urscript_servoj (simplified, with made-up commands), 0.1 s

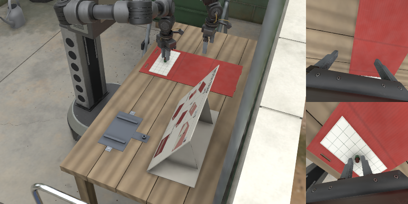R joints 104 -3 -110 100 -68 10 125, 452 10 836, 0 0 -100, 92 -39 1, 25. L joints 105 11 -114 67 -73 23 151, 633 148 888, 1 -5 -100, 7 -100 5, 110. Torso joints 637. Base. Camera 1082 -1236 1872, -35 62 -70, 87 50 1
right: servoj([1.8101, -0.0526, -1.9133, 1.7392, -1.1862, 0.1742, 2.1813])
right: rq_move(198)
left: servoj([1.8313, 0.1903, -1.9885, 1.1674, -1.2803, 0.4017, 2.6285])
left: rq_move(0)
set_torso([0.637])
set_base([0.000, 0.000, 0.0000])

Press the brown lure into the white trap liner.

right: servoj([1.8332, -0.0441, -1.8970, 1.7463, -1.1981, 0.1959, 2.1813])
right: rq_move(196)
left: servoj([1.8150, 0.1699, -1.9955, 1.1364, -1.2716, 0.4012, 2.6209])
set_base([0.000, 0.000, -0.0004])
